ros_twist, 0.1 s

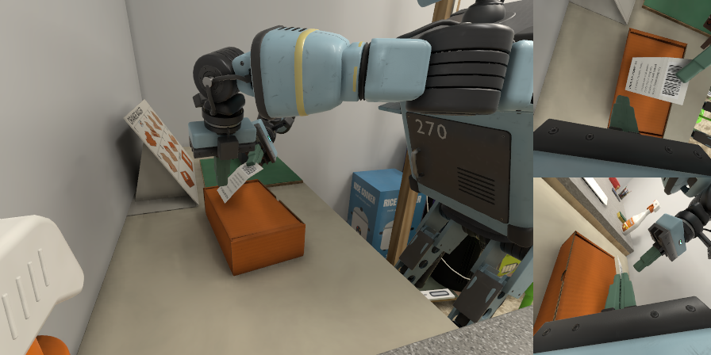R 556 -113 165, 45 86 -25, 44 4 90, 0. L 640 -34 167, 3 -30 -95, -99 -10 0, 0. Base. Camera 704 481 377, -27 -89 -38, -96 30 -1

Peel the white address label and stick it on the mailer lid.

right_twist: {linear: {x: -0.007, y: 0.008, z: -0.075}, angular: {x: 0.01, y: 0.14, z: 0.00}}
right_gripper: {position: 0.000}
left_twist: {linear: {x: 0.003, y: -0.010, z: -0.006}, angular: {x: 0.00, y: 0.00, z: 0.00}}
left_gripper: {position: 0.000}
cmd_vel: {linear: {x: 0.000, y: 0.000}, angular: {z: 0.00}}
